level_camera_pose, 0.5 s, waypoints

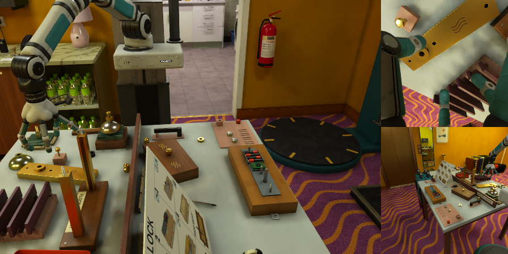R -481 511 875, 0 100 0, -17 0 -99, 89, tips 0 -53 146, 113 -37 129, 31 42 147, -31 43 147, -113 -36 129. Base. Camera 662, 0 47 88, 100 1 0
R380628469500600500483500401089t500500500i500500500m500500500r500500500l500500500 B500500500

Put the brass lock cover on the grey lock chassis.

R381660470500600500483500401090l501500501
